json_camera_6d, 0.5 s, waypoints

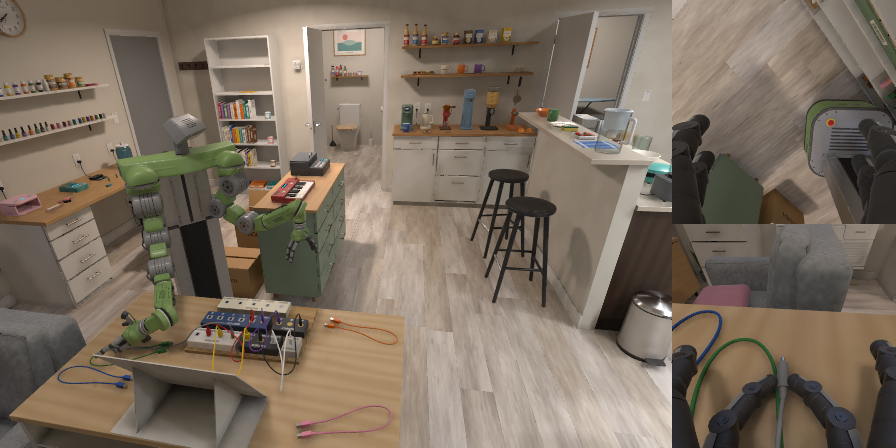R -831 445 1392, -87 43 25, 5 -42 90, 126, tips 18 -83 142, 18 82 143, -18 10 150, -18 -13 150. L -170 151 1857, 3 90 43, -80 28 -53, 126, tips 18 74 147, 18 -74 147, -18 -74 147, -18 74 147. Base. Camera 1775, -4 -90 -43
{"right": {"position": [-0.831, 0.445, 1.392], "rotation": [-0.499, -0.796, -0.343, 0.053, -0.423, 0.904], "gripper": 0.126, "thumb": [0.018, -0.083, 0.142], "index": [0.018, 0.082, 0.143], "middle": [-0.018, 0.010, 0.150], "ring": [-0.018, -0.013, 0.150]}, "left": {"position": [-0.170, 0.151, 1.857], "rotation": [0.598, 0.324, -0.733, -0.801, 0.280, -0.530], "gripper": 0.126, "thumb": [0.018, 0.074, 0.147], "index": [0.018, -0.074, 0.147], "middle": [-0.018, -0.074, 0.147], "ring": [-0.018, 0.074, 0.147]}, "base": [0.000, 0.000, 0.000]}

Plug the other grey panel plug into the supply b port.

{"right": {"position": [-0.832, 0.448, 1.393], "rotation": [-0.500, -0.794, -0.345, 0.051, -0.424, 0.904], "gripper": 0.126, "thumb": [0.018, -0.083, 0.143], "index": [0.018, 0.083, 0.143], "middle": [-0.018, 0.012, 0.145], "ring": [-0.018, -0.004, 0.146]}, "left": {"position": [-0.170, 0.151, 1.856], "rotation": [0.598, 0.323, -0.733, -0.801, 0.281, -0.529], "gripper": 0.126, "thumb": [0.018, 0.074, 0.147], "index": [0.018, -0.074, 0.147], "middle": [-0.018, -0.074, 0.147], "ring": [-0.018, 0.074, 0.147]}, "base": [0.000, 0.000, 0.000]}
